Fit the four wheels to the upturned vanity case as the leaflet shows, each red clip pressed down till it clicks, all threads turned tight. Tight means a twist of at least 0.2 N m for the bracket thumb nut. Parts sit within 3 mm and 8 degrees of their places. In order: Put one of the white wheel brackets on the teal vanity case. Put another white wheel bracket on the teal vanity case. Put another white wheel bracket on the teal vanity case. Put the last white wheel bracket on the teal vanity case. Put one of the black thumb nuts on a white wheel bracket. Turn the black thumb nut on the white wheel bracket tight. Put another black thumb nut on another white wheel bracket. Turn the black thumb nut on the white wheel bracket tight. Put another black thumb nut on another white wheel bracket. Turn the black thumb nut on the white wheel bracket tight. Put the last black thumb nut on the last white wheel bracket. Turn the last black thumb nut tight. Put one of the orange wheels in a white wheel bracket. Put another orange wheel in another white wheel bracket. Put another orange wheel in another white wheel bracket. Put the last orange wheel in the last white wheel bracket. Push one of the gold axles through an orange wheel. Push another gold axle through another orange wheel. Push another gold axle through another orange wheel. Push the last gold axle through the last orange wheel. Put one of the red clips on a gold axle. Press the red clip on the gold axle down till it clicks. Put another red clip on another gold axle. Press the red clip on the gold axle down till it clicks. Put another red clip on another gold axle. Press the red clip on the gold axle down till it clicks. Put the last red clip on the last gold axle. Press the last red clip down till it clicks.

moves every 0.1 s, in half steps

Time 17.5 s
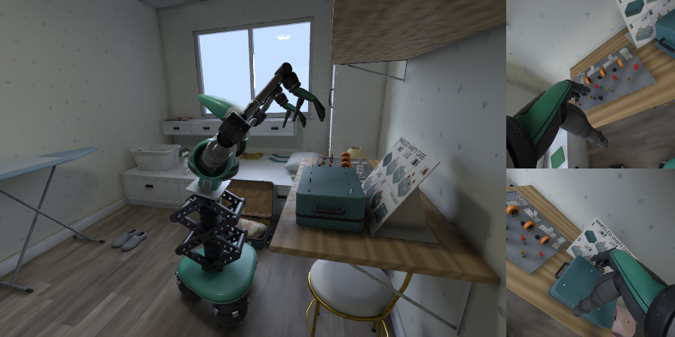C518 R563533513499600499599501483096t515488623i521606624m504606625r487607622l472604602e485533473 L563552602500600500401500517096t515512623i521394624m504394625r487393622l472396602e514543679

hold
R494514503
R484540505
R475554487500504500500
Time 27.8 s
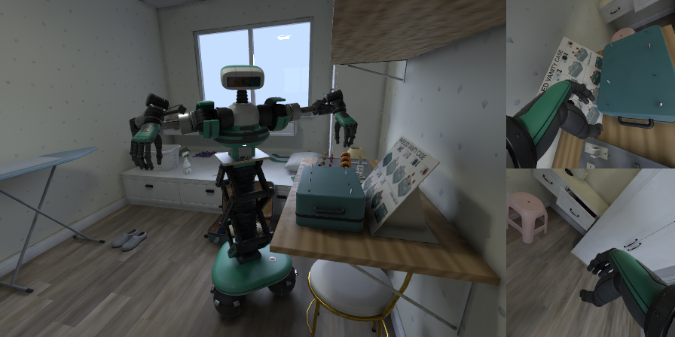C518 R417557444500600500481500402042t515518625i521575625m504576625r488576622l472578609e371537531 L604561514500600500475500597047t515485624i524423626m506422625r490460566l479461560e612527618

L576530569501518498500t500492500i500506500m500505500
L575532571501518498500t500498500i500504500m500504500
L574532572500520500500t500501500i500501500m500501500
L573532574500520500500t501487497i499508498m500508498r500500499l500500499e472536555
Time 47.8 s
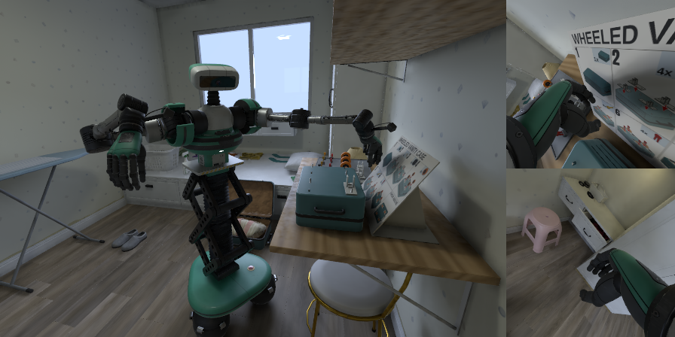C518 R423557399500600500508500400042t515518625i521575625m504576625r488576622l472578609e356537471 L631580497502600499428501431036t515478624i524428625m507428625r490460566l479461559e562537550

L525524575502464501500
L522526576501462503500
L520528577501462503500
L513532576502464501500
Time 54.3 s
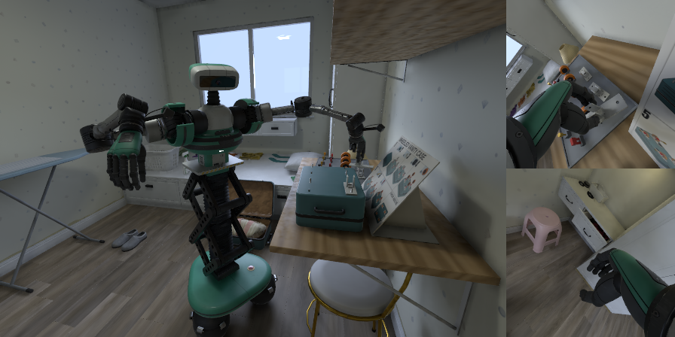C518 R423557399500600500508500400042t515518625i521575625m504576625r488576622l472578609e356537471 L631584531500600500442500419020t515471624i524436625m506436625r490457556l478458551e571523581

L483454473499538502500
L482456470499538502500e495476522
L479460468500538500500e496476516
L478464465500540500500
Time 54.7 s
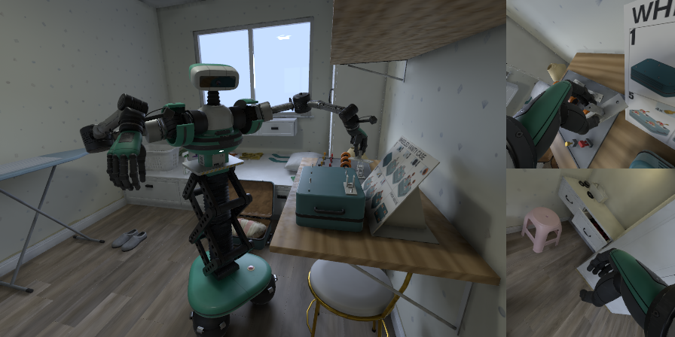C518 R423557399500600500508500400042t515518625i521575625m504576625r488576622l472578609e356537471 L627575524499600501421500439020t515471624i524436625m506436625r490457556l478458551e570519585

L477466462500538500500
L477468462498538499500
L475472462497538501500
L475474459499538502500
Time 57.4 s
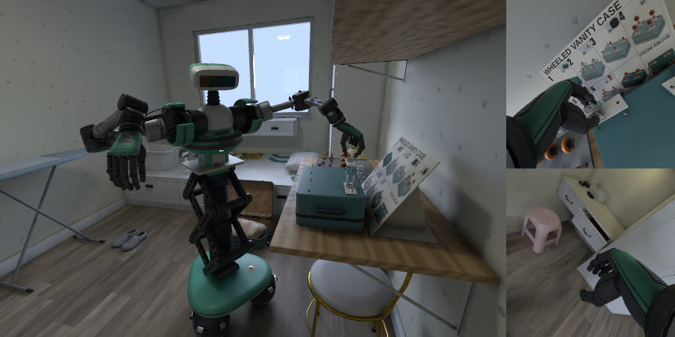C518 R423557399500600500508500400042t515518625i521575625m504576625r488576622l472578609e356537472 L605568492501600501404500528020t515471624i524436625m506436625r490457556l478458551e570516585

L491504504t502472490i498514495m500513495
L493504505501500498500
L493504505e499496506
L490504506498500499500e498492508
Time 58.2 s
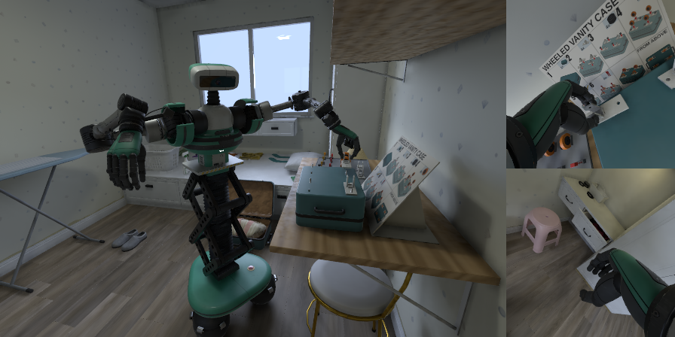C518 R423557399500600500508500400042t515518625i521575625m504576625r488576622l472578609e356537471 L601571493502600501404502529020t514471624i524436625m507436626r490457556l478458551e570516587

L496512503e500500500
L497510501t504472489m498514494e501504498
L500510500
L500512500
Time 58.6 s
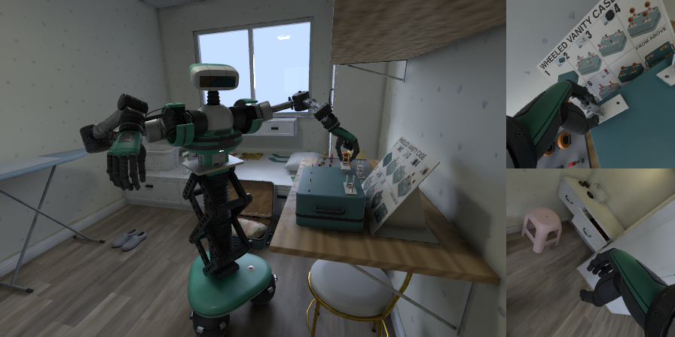C518 R423557399500600500508500400042t515518625i521575625m504576625r488576622l472578609e356537471 L601574494502600501404502529020t514471624i524436625m506436626r490457556l478458551e570516587

L502510501
L500510500
L500510500
L500510500
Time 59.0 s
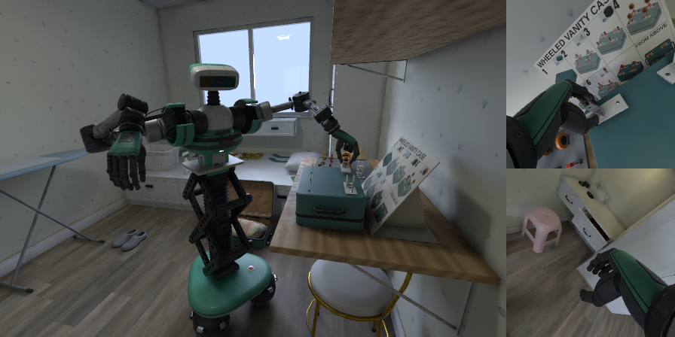C518 R423557399500600500508500400042t515518625i521575625m504576625r488576622l472578609e356537471 L601576494502600501404502529020t515471624i524436625m506436626r490457556l478458551e570517587

L500510500
L500512500
L499512502
L500508500
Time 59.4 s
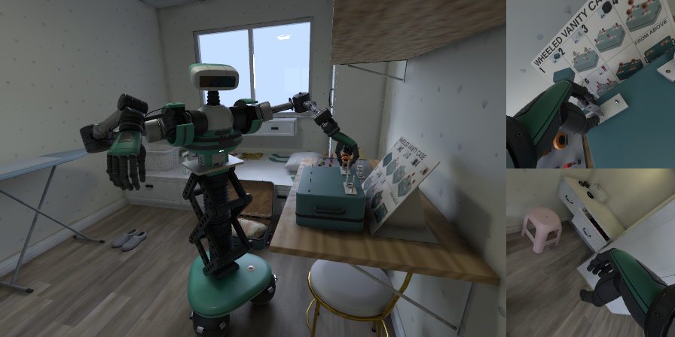C518 R423557399500600500508500400042t515518625i521575625m504576625r488576622l472578609e356537471 L601579494502600501404501529020t515471624i524436625m506436626r490457556l478458551e570518586

hold
hold
L500500500
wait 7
Lt503480494i498510497m500510496
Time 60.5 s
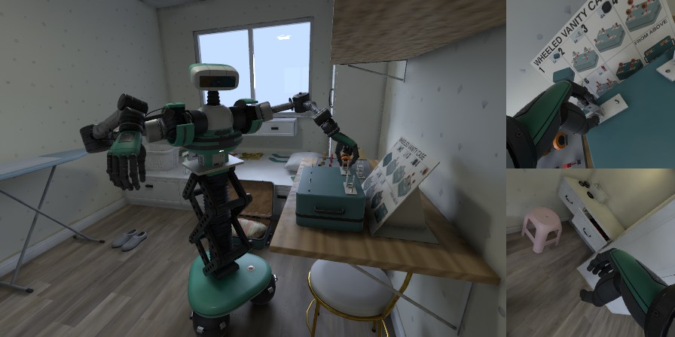C518 R423557399500600500508500400042t515518625i521575625m504576625r488576622l472578609e356537471 L601579494502600501404502529020t515471624i524436625m506436625r490457556l478458551e570518586

Lt501494499i499503499m500503499
Lt500501500i500499500m500499500
L500500500t500501500i501499500
Lt500501500i500498500m500498500
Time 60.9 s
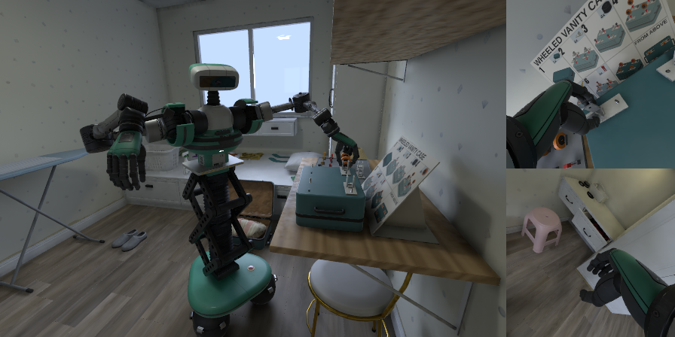C518 R423557399500600500508500400042t515518625i521575625m504576625r488576622l472578609e356537471 L601579494502600501404502529024t515473625i524434625m506434626r490457556l478458551e570518586

Lt500502500i500498500m500498500
Lt500506500i500494500m500494500r500501502l500501501
Li500495500m500494500r500502504l500502504
Lr500504505l501503504
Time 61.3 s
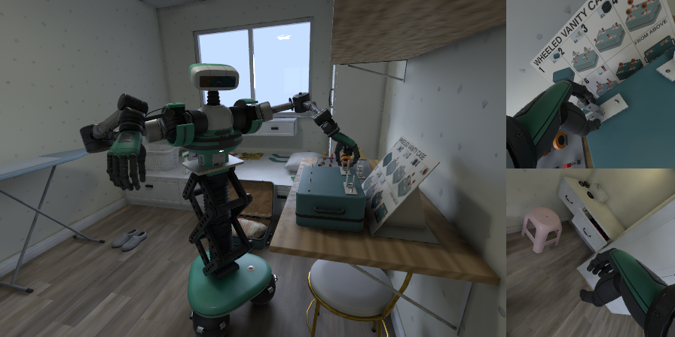C518 R423557399500600500508500400042t515518625i521575625m504576625r488576622l472578609e356537471 L601579494502600501404502529034t515478625i524429625m506429626r490458558l478459552e570518586

Lt500501500r500501506l501501505
L500492500t500499500m500501500r500500504
L500466500t500499500r500499503l500500503
L510448503r500500502
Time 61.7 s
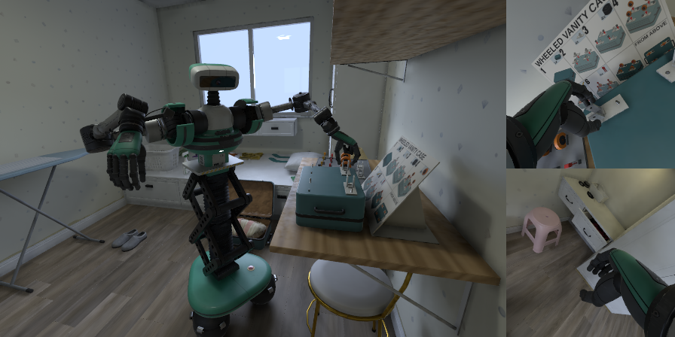C518 R423557399500600500508500400042t515518625i521575625m504576625r488576622l472578609e356537471 L601576493502600501404502529035t515478625i524428625m506428626r490459563l478461557e570517587

L544462511r500500502l500500502
L580488521500502500500l501500501
L594508540l501500501e502512526
L591516559500502500500r500501501e501516539
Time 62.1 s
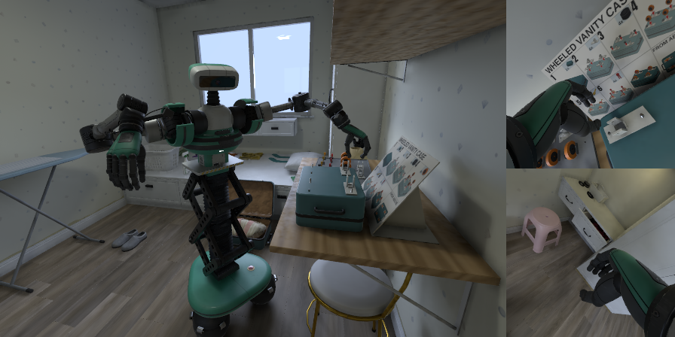C518 R423557399500600500508500400042t515518625i521575625m504576625r488576622l472578609e356537471 L615571498502600501404501529035t515478625i524428625m506428626r490459565l479461559e570518590

L582520572500504500500e500520550
L576522578500504500500e499520547
L572524580e496520550
L569528583500502500500e495522547
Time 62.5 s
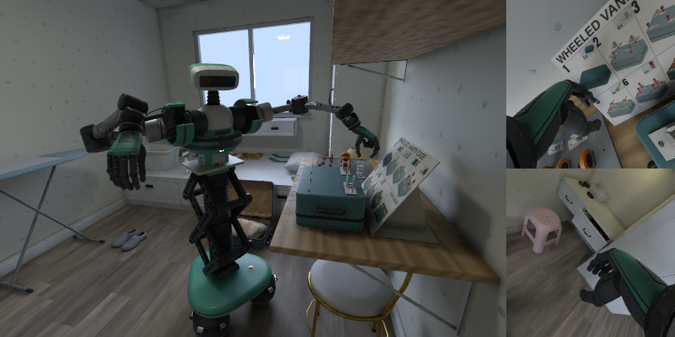C518 R423557399500600500508500400042t515518625i521575625m504576625r488576622l472578609e356537471 L632576515501600501405501532035t515478625i524428625m506428626r490460566l479461560e570522600

L566528584499504502500e492520544
L562526586e491516541
L560528590498502499500
L558528591498504499500
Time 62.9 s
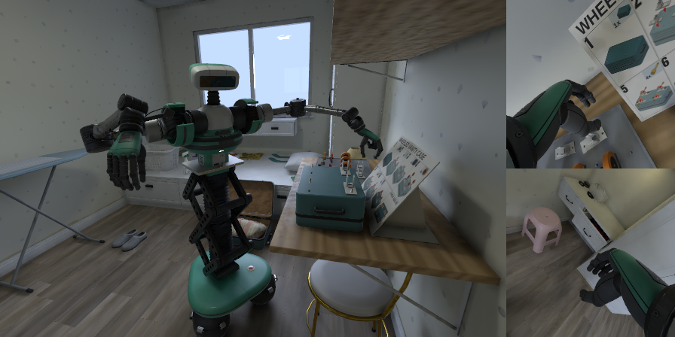C518 R423557399500600500508500400042t515518625i521575625m504576625r488576622l472578609e356537471 L644582531500600500406500534035t515478625i524428625m506428626r490460566l479461560e568527609

L555530591500504500500
L552530592
L549530595500502500500
L544528595500504500500
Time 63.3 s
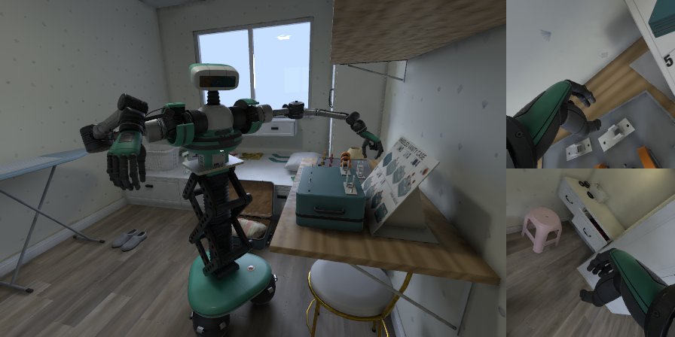C518 R423557399500600500508500400042t515518625i521575625m504576625r488576622l472578609e356537471 L656588551500600500407500536035t515478625i524428625m506428626r490460566l479461560e567530614

L538530598500504500500
L530530599
L518528601500502500500
L502526592500504500500
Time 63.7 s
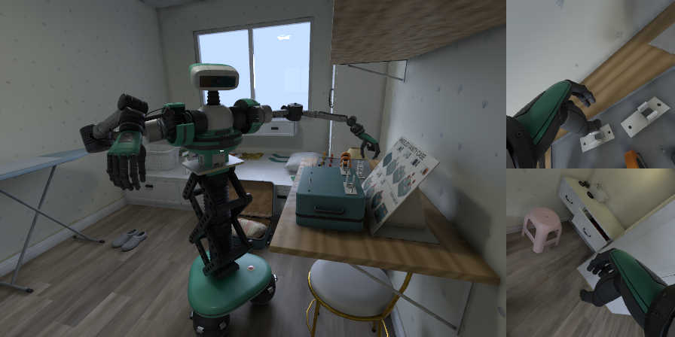C518 R423557399500600500508500400042t515518625i521575625m504576625r488576622l472578609e356537471 L664595573500600500408500538035t515478625i524428625m506428626r490460566l479461560e565533618

L485516569
L475506541
L481502519
hold
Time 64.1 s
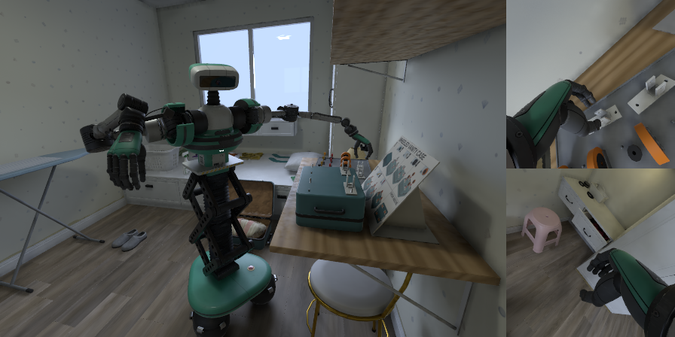C518 R423557399500600500508500400042t515518625i521575625m504576625r488576622l472578609e356537471 L660598586500600500408500539035t515478625i524428625m506428626r490460566l479461560e561535626

L499500497500500500500
hold
hold
hold
hold
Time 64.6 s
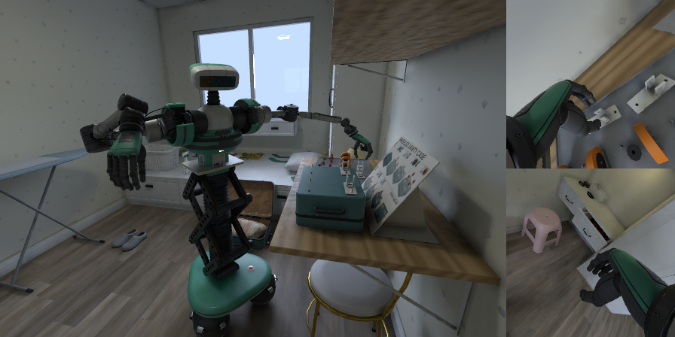C518 R423557399500600500508500400042t515518625i521575625m504576625r488576622l472578609e356537471 L660598586500600500408500539035t515478625i524428625m506428626r490460566l479461560e561535627

hold
hold
L502498501
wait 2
L500500500
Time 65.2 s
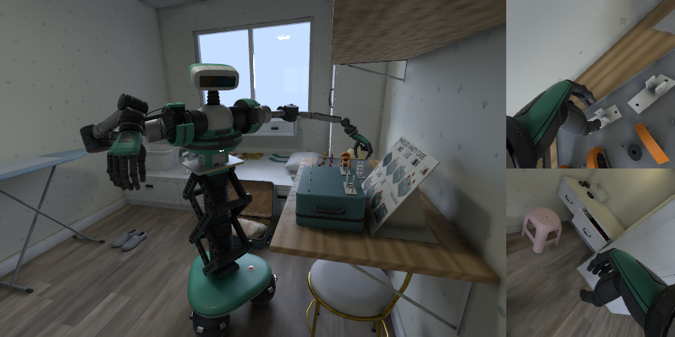C518 R423557399500600500508500400042t515518625i521575625m504576625r488576622l472578609e356537471 L660598586500600500408500539035t515478625i524428625m506428626r490460566l479461560e561535626

L501510503
L499522506
L500536504
L499542502
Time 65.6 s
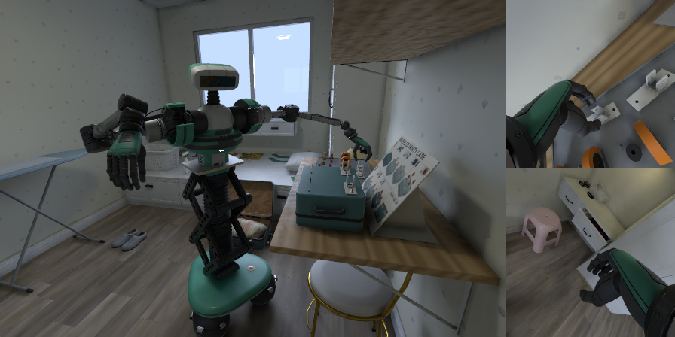C518 R423557399500600500508500400042t515518625i521575625m504576625r488576622l472578609e356537471 L660604587500600500408500540035t515478625i524428625m506428626r490460566l479461560e561535626

L500536500
L500526500
L500514500
L500504500
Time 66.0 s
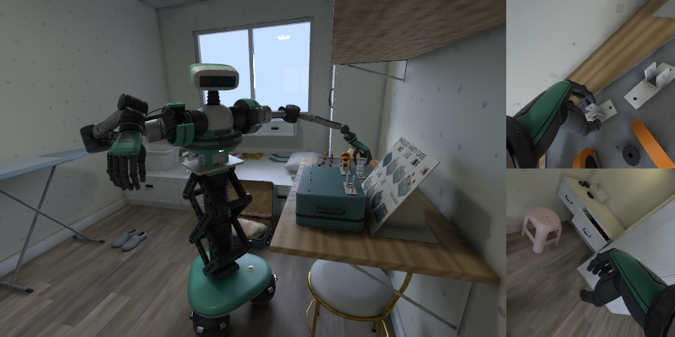C518 R423557399500600500508500400042t515518625i521575625m504576625r488576622l472578609e356537471 L660609587500600500408500540035t515478625i524428625m506428626r490460566l479461560e562536624

hold
Lt500497500i500503500m500504500
Lt500494500i500505500m500506500
Li500505500m500506500
Lt500495500i500505500m500506500
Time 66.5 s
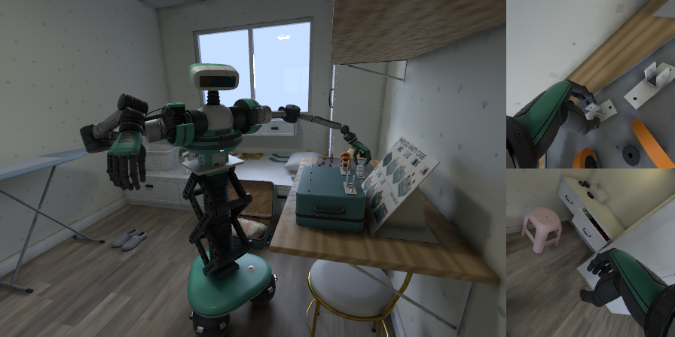C518 R423557399500600500508500400042t515518625i521575625m504576625r488576622l472578609e356537471 L660609587500600500408500539026t515474625i524432625m506434626r490460566l479461560e562536624

Lt500498500i500505500m500506500
Lt499500500i500505500m500501499
Lt500497499i500501500m500503499
Lt501485496i499504498m499507497r500499498l500500499
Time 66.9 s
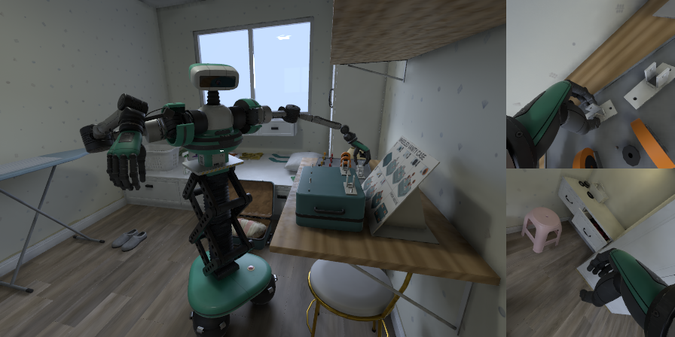C518 R423557399500600500508500400042t515518625i521575625m504576625r488576622l472578609e356537471 L660609587500600500408500539024t515475625i524436626m507436626r490460566l479461560e562536624

Lt502475492i498509497m499512495r500500497l500500497
Lt503469488i498513495m499515493r500500497l501500497
Lt503471489r500500497
Lr500500497l501499498
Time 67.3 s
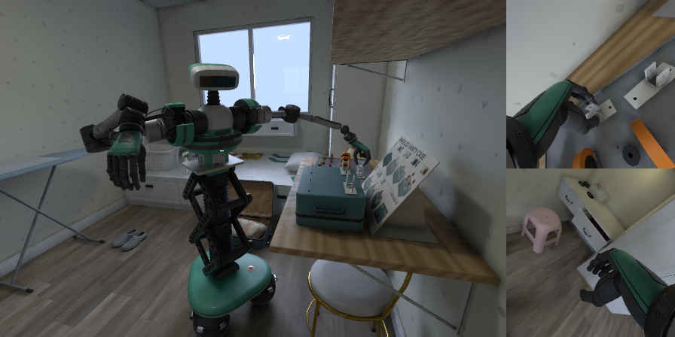C518 R423557399500600500508500400042t515518625i521575625m504576625r488576622l472578609e356537471 L660609587500600500408500539020t516471624i524436625m506436626r490460563l479461557e562536624

Lt502472490r500500497l500500498
Lr500500497l500500498
Li498513496r500500497l500500498
L500496500
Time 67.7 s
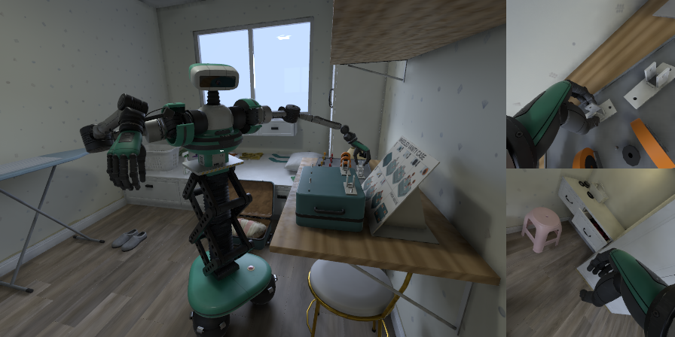C518 R423557399500600500508500400042t515518625i521575625m504576625r488576622l472578609e356537471 L660609587500600500408500539020t515471624i524436625m506436626r490460559l479460554e562536624

L500476500r500499498l500499498
L496454498
L479444480
L460442460r499499499l500499499
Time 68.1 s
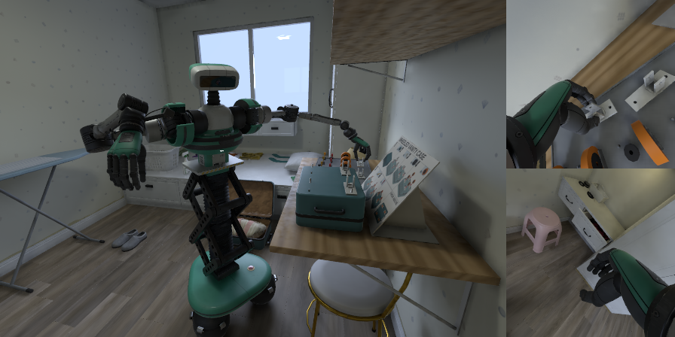C518 R423557399500600500508500400042t515518625i521575625m504576625r488576622l472578609e356537471 L659601585500600500408500539020t515471624i524436625m506436626r490459557l478459552e560535627

L445448443501498498500
L434456432
L430460428500496500500r500498499
L428464427499496502500
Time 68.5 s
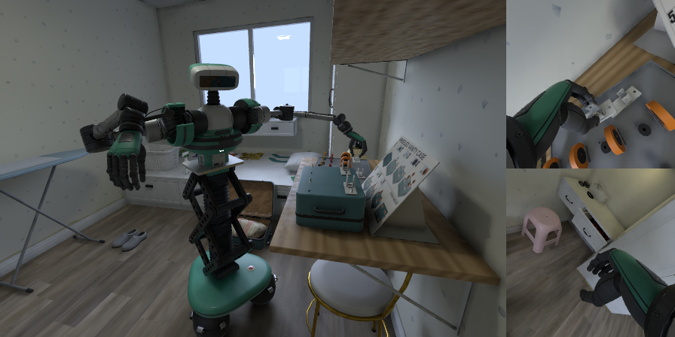C518 R423557399500600500508500400042t515518625i521575625m504576625r488576622l472578609e356537471 L645591571501600500407501538020t515471624i524436625m506436626r490458556l478459551e555535634

L427468426499496502500
L426472423
L426472423501498503500
L426472423501496503500
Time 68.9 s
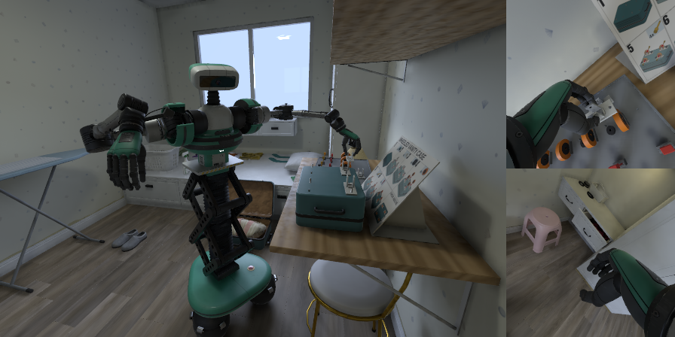C518 R423557399500600500508500400042t515518625i521575625m504576625r488576622l472578609e356537471 L631586556500600500407500536020t515471624i524436625m506436626r490457556l478459551e555534634

L426474423
L428474424500498500500
L428474424500496500500
L426476423499496502500
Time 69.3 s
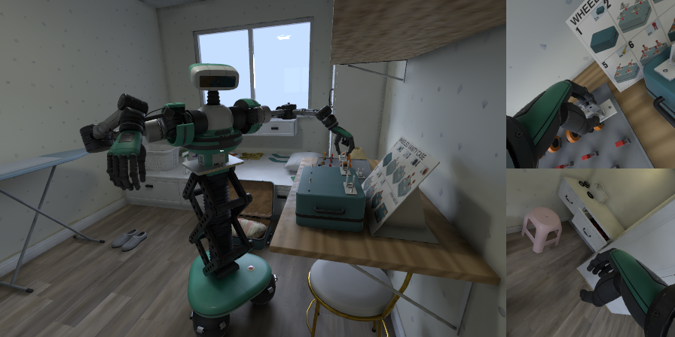C518 R423557399500600500508500400042t515518625i521575625m504576625r488576622l472578609e356537471 L613579538500600500406500533020t515471624i524436625m506436626r490457556l478459551e560533628

L426476423e530486450
L426476423499498502500e532480442
L426476423500496500500e532476433
L426478423500496500500e529478427
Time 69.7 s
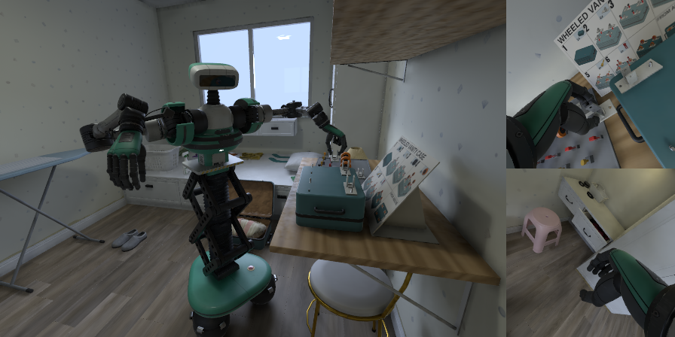C518 R423557399500600500508500400042t515518625i521575625m504576625r488576622l472578609e356537472 L597574521500600499405500530020t515471624i524436625m506436626r490457556l478459551e566529615

L426476423
L426478423499498502500
L428480424499498502500
L431480430501498503500
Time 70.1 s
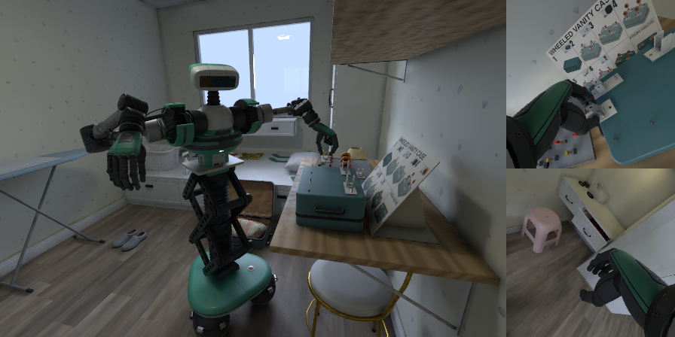C518 R423557399500600500508500400042t515518625i521575625m504576625r488576622l472578609e356537471 L581569504500600499404500528020t515471624i524436625m506436626r490457556l478459551e571525597

L444484444e504478429
L460490460e498482449
L479494480
L494496494
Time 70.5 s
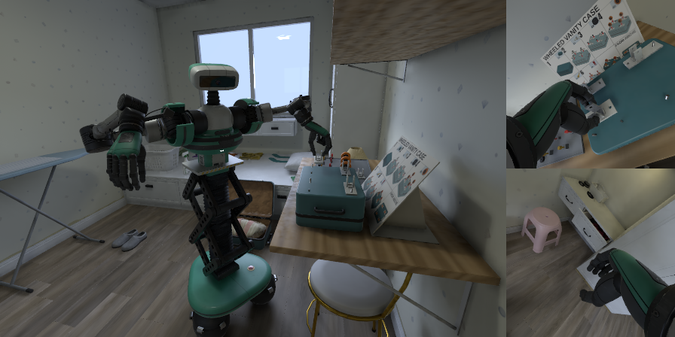C518 R423557399500600500508500400042t515518625i521575625m504576625r488576622l472578609e356537471 L571567495499600500404499528020t515471624i524436625m506436626r490457556l478459551e571521586

hold
hold
hold
hold
hold
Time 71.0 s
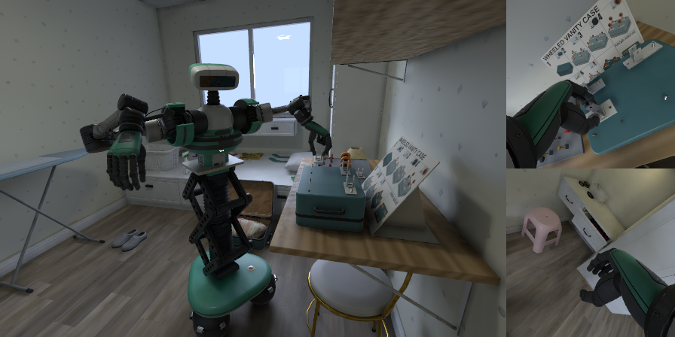C518 R423557399500600500508500400042t515518625i521575625m504576625r488576622l472578609e356537471 L571567495499600500404499528020t515471624i524436625m506436626r490457556l478459551e571521586

hold
L499500502
L495504502499500497500
L492506502t501472489i498514495m500514494
L489506503
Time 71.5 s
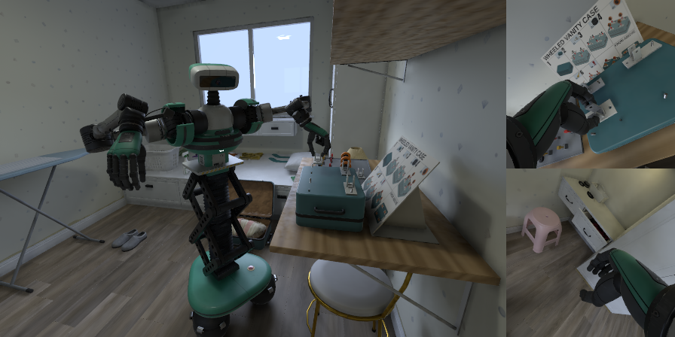C518 R423557399500600500508500400042t515518625i521575625m504576625r488576622l472578609e356537471 L570568495500600499404500528020t515471624i524436625m507436626r490457556l478459551e571522586

L491504504500502500500
L491504504
L491506504501502498500
L489506503
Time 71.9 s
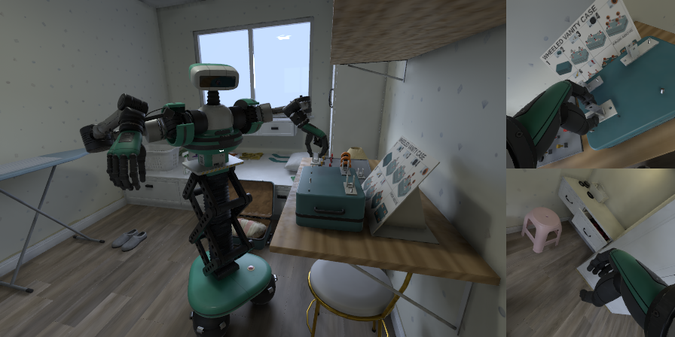C518 R423557399500600500508500400042t515518625i521575625m504576625r488576622l472578609e356537471 L569569496501600500404501529020t514471624i524436625m508436626r490457556l478459551e571522586

L490506501
L492504502
L491506504500502500500
L492508502t504472490i498513496m498515494
